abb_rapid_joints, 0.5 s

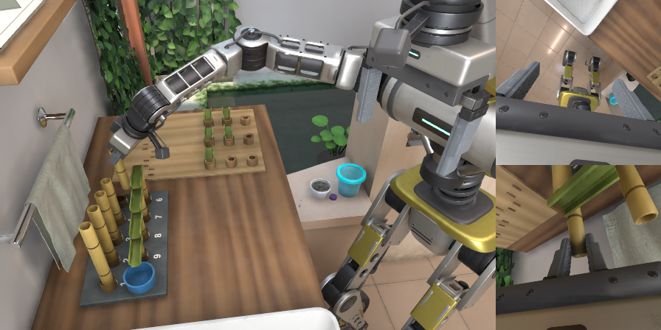R joints 102 50 -110 67 -114 70 -105, 613 -479 159, 37 -47 -80, 78 62 0, 22. L joints 160 12 -133 67 -23 105 -143, 389 109 480, 0 0 -100, 0 -100 0, 110. Torso joints 391. Base. Camera 737 333 748, -40 -66 -64, -85 53 -2
T_ROB_R: MoveAbsJ [101.6,49.6,-110.4,66.7,-114.3,70.2,-104.6], vmax, fine, tool0;
T_ROB_R: g_MoveTo 22.5;
T_ROB_L: MoveAbsJ [159.6,11.6,-133.2,67.4,-23.4,105.0,-142.9], vmax, fine, tool0;
T_ROB_L: g_MoveTo 110.0;
Set_torso [391.5];
Set_base [0.0,0.0,0.0];

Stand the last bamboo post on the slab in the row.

T_ROB_R: MoveAbsJ [100.1,47.9,-110.6,66.8,-117.3,65.0,-106.6], vmax, fine, tool0;
T_ROB_R: g_MoveTo 10.4;
